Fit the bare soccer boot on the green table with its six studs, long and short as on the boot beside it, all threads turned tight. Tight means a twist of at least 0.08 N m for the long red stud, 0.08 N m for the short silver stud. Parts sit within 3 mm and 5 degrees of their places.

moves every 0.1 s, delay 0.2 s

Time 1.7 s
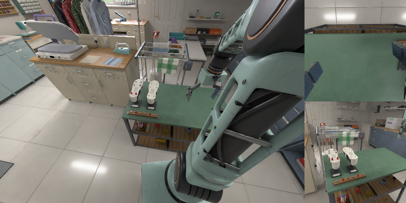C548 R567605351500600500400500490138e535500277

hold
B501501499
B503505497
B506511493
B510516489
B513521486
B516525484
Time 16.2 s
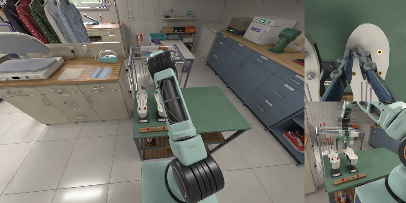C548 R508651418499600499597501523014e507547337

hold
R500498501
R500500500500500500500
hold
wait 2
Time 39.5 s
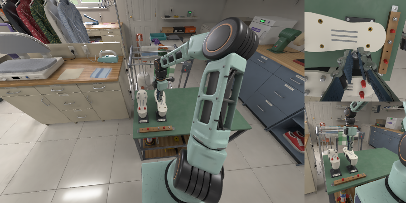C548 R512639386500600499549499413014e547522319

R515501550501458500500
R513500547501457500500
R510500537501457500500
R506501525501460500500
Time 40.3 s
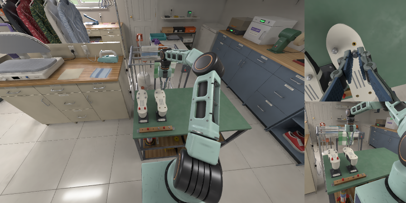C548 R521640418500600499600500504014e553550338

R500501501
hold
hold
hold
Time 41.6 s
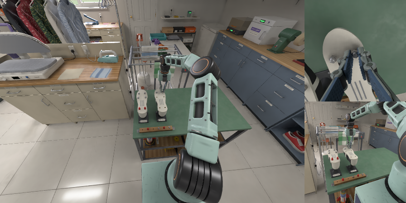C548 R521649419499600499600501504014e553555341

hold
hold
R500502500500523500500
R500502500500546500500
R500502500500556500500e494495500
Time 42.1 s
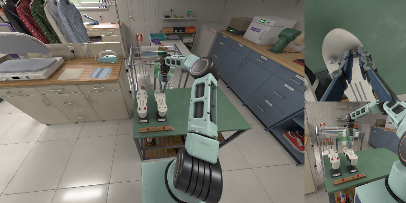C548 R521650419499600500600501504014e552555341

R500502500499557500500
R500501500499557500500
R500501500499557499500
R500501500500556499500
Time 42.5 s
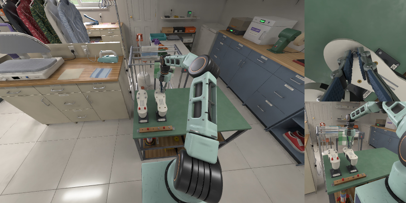C548 R521650419499600500576501435014e550553341

R500501500500556500500
R501501500499556500500
R500501500499556500500
R500501500499556499500
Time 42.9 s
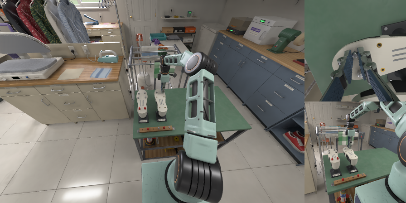C548 R521650419499600500502500400014e545549340

R500501500499556499500
R500500500500557500500
R501500500500556500500e491496499
R501500500499556500500
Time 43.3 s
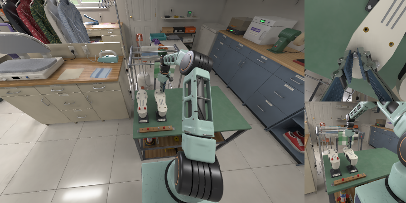C548 R521650419499600499427499432014e539547340

R500500500499556499500
R500500500500555499500
R500500500500556499500
R500500500500556500500
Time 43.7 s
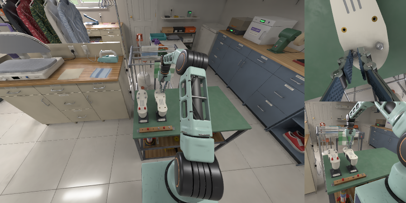C548 R521650419499600499400499508014e534546340

R500500500500556500500
R500499500500556499500
R500499500500556499500
R500499500500556500500e490500500
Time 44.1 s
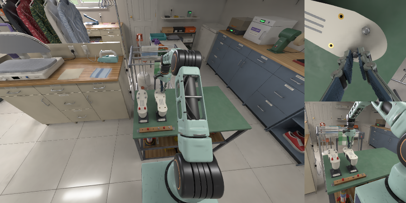C548 R521650419499600500440500580014e528545339

R500499501500556500500
R500499501499556500500
R500499501499556500500
R500499501500557500500
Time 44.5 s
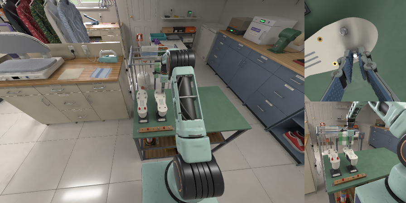C548 R521650419499600500519500598014e523545339

R500499501500557499500
R500498501500556499500
R500498501500552499500
R500498501500532499500
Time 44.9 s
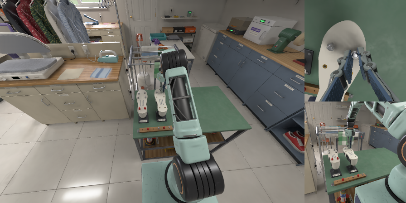C548 R521650419499600499586501551014e517546339

R500498501500512500500
hold
hold
R500500500500500500500
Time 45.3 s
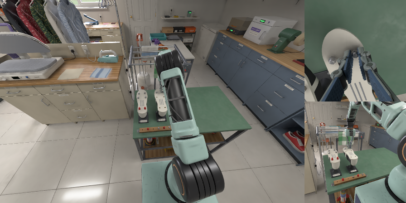C548 R521650419499600499600501504014e514547339

hold
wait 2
R500500500500499500510
hold
hold
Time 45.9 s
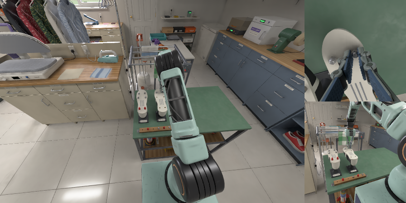C548 R521650419499600499600501503014e514547339

hold
R500500500500491500500
R500499500501470500500
R500498501501452500500
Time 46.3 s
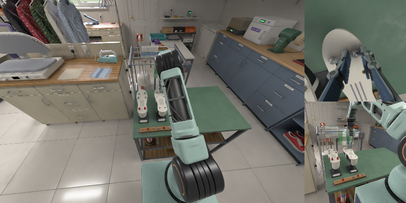C548 R521650419499600499600501505024e514547339

R501499500500445500500
R500501500500443500500
R500501500500444500500
R500500500500444500500
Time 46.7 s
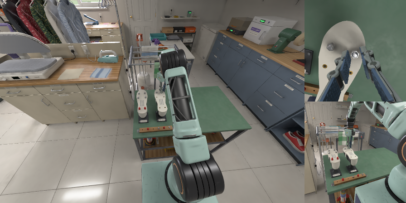C548 R521650419499600499573501568024e518546339

R500500500500444500500
R500500500500444500500
R500500500500444501500
R500500500500444501500
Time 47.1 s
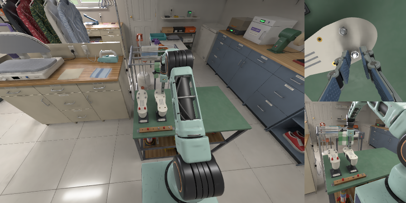C548 R521650419500600500498500600024e523545339

R501500500500443500500
R500500499500443500500
R499500499500445500500
R500500500500445500500e516502501
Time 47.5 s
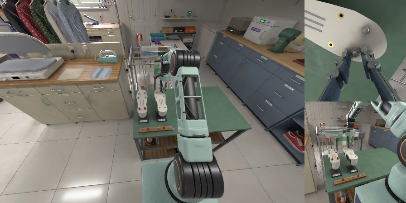C548 R521650419499600500424500565024e528545339

R500500500500444500500
R501500500500444501500
R500501500500444501500
R500501500500445500500
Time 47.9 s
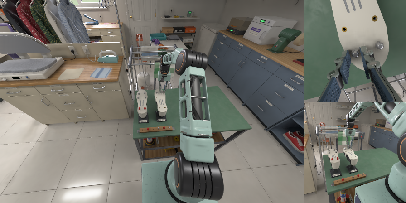C548 R521650419499600500401499487024e534546339

R500500500500444500500
R500500500500444500500
R500500500500444500500
R500501500500444500500
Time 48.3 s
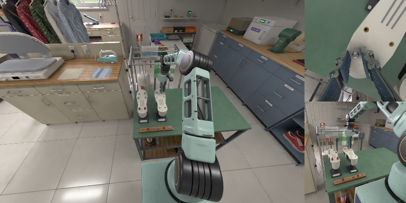C548 R521650419499600499443499418024e540548340

R499500500500444500500
R500500500500444500500e514507500
R500500500500444501500
R501501500500444501500
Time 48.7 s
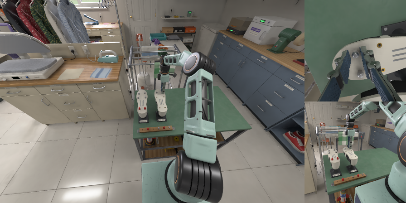C548 R521650419500600499523499403024e544550340

R500500500501444500500
R499500499500444500500
R500500500500445500500
R500501500500453500500
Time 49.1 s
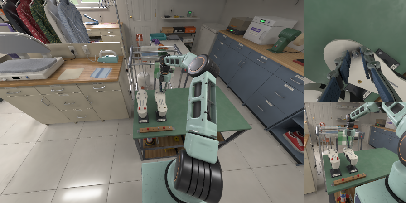C548 R521650419499600500588500452024e549553341

R500501500500474500500
R500500500
hold
hold
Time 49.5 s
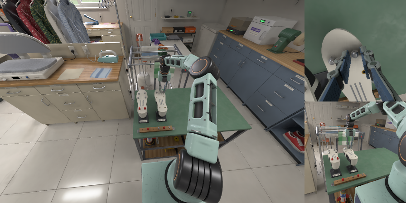C548 R521650419500600500600500504024e552555341

R500500500500500501476
hold
R500500500500500500500
hold
hold
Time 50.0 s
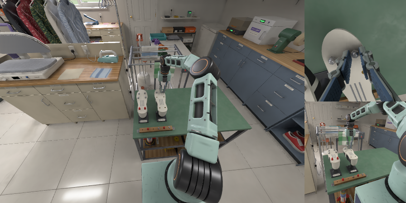C548 R521650419499600500600501504015e552555341

hold
R500500500500509500500
R500500500500530500500
R500500500500548500500e494495499
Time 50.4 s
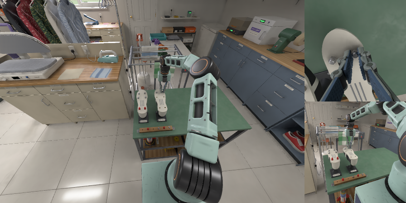C548 R521650419499600500600501504014e552555341

R500500500500555499500
R500500500499556499500
R500500500500556500500
R500500500500557500500
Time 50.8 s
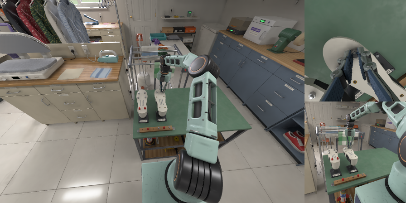C548 R521650419499600500584501446014e549553341

R500500500499556500500
R500500500499556500500
R500500500500556499500e490495500
R500500500500555499500
